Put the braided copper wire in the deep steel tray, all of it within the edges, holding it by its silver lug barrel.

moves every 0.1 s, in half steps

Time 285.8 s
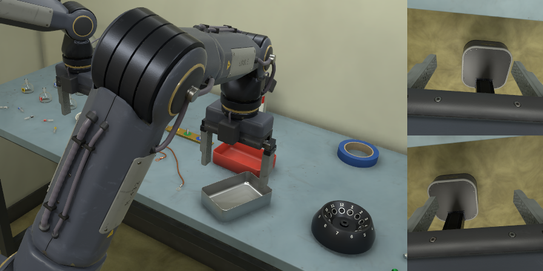C530 R518624428500600500584500446110e486544359 L436632487500600500584500446110e375547445

R497498499500500500497 L499498498
R494504511
R485516532500500500485
R475530558500498500500 L497500499
R464540578500496500475
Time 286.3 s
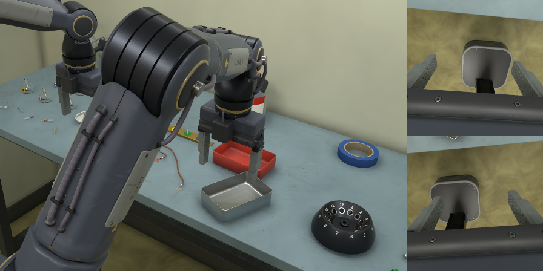C530 R514628437500600500585500447088e487545365 L436632487500600500584500446110e375547445

R459546592502494499500
R457546594502494499487
R458548596500494500500
R459548598500496500488
R458548596502496499500
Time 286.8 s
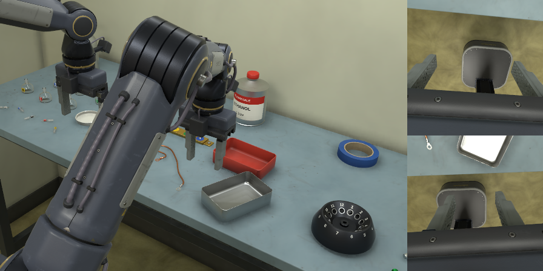C530 R504641462500600499587500451057e488554388 L436632487500600500584500446110e375547445

R459546593502494499488
R459550592502494499500
R460554591502496499488
R465566582502494499500
R473578568502494499497
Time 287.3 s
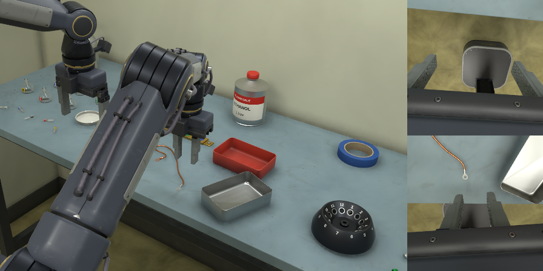C530 R494656486500600499590499455030e483570411 L436632487500600500584500446110e375547445

R481580547
R489570524503498501500
R497544508
R500518500
R501502497
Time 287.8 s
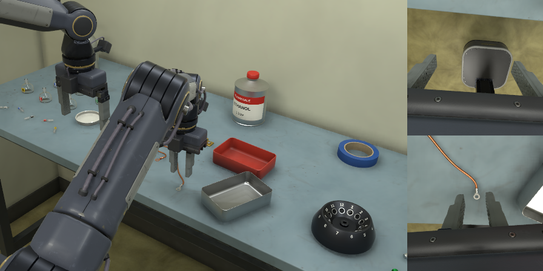C530 R492669491500600500590500457030e482581419 L436632487500600500584500446110e375547445

hold
hold
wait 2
R498496496
hold
hold
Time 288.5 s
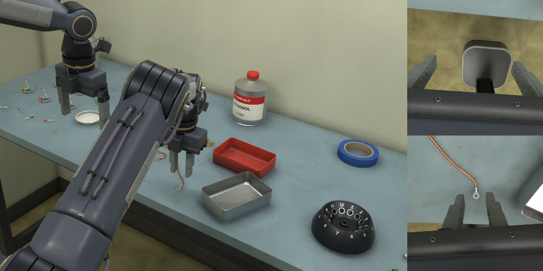C530 R492669491500600500590500457030e482580418 L436632487500600500584500446110e375547445

hold
R501518497500504500494
R504536498500508500490
R504544498500510500500
R501538497500508500500
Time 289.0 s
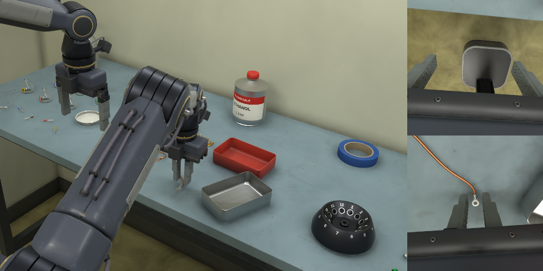C530 R493676491500600500588500452020e483584420 L436632487500600500584500446110e375547445

R499528498
R499520498500502500500
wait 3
R501502497500500500480
hold
hold
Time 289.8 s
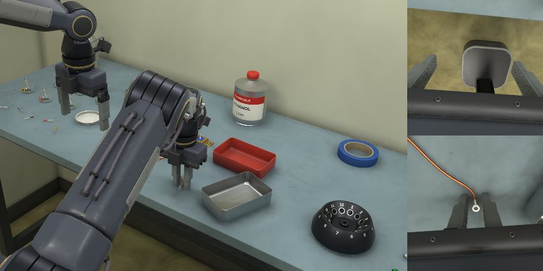C530 R492679491500600500587500451020e483586421 L436632487500600500584500446110e375547445

hold
hold
hold
R498490496
R498468496
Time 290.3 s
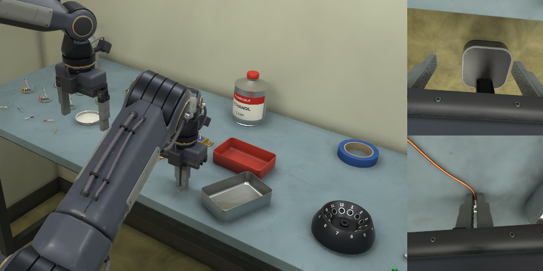C530 R493679491500600500587500451005e483585421 L436632487500600500584500446110e375547445

R499436498502500499500
R501406497504500498500
R503388497506504498500
R507384495508506499500
R510388493510508498500
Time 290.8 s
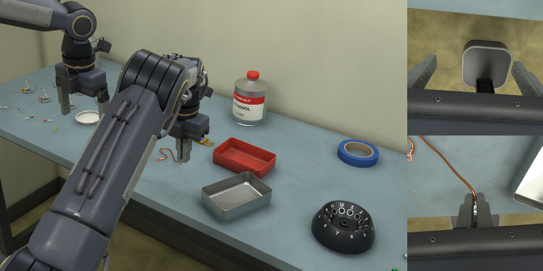C530 R493656491501600504586501449005e481573414 L436632487500600500584500446110e375547445

R512386493510508498500
R512384493510510498500
R510388493510508498500
R510386493509508496500
R511384491509510496500
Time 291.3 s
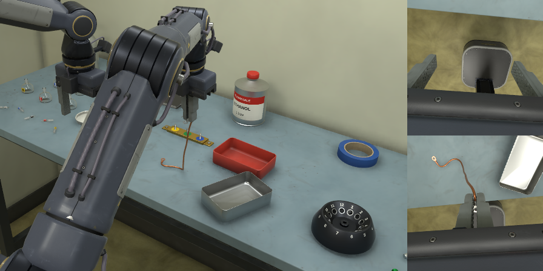C530 R496629489504599512582504443005e480562404 L436632487500600500584500446110e375547445

R512384493510510498500
R514384492510508498500
R523396488510508498500
R533406481507508497500
R544422477506508498500
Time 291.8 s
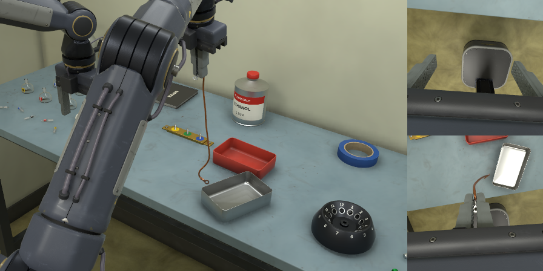C530 R502598487508597521577508437005e479557400 L436632487500600500584500446110e375547445

R552440474505506496500
R555460472503506497500
R559470470503506497500
R561482470501506497500
R562488467501506497500
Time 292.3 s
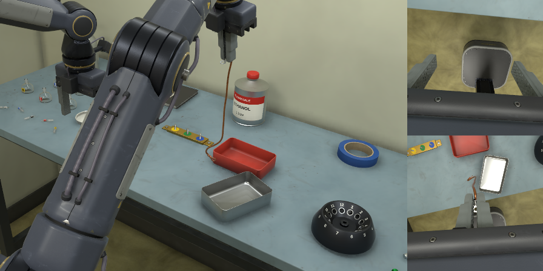C530 R516588480511597523574508433005e483557397 L436632487500600500584500446110e375547445

R558494469501506497500
R553498471502504495500
R546500476
R535498481
R523498488499502498500
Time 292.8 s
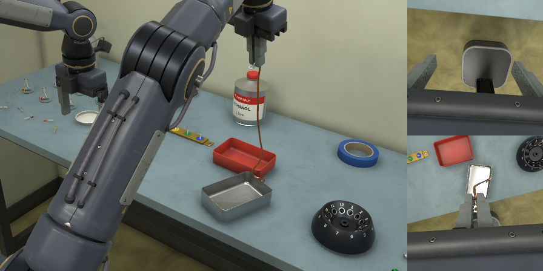C530 R530587474514596524572506431005e487557394 L436632487500600500584500446110e375547445

R508498494
hold
hold
hold
hold
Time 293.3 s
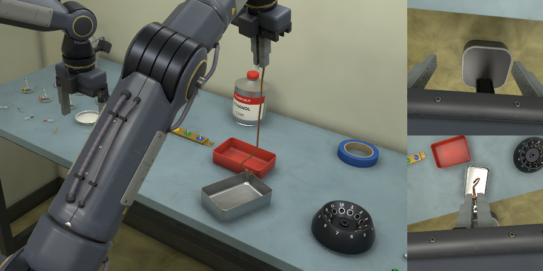C530 R531587473515596523571506430005e488558394 L436632487500600500584500446110e375547445

R497500497
hold
hold
hold
hold
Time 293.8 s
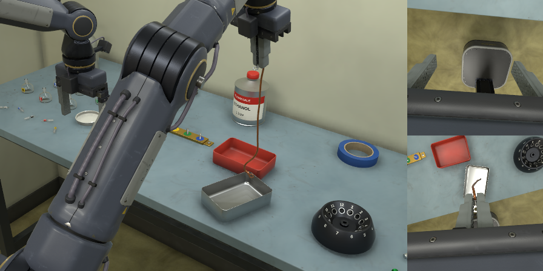C530 R531587473515596523571506430005e488557394 L436632487500600500584500446110e375547445

hold
hold
hold
hold
hold
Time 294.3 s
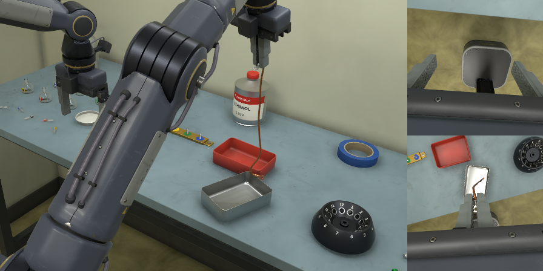C530 R531587473515596523571506430005e488557394 L436632487500600500584500446110e375547445

hold
hold
hold
hold
hold
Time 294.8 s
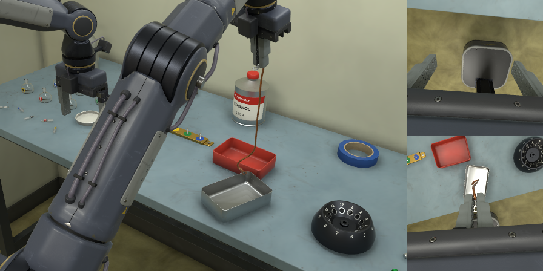C530 R531587473515596523571506430005e488557394 L436632487500600500584500446110e375547445

hold
hold
hold
hold
hold
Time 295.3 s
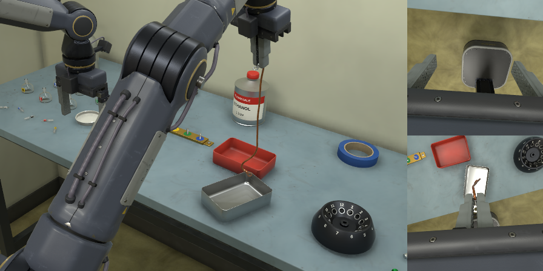C530 R531587473515596523571506430005e488557394 L436632487500600500584500446110e375547445

hold
hold
hold
hold
hold
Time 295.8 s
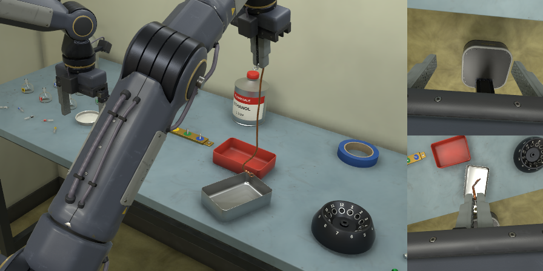C530 R531587473515596523571506430005e488557394 L436632487500600500584500446110e375547445

hold
hold
hold
hold
hold
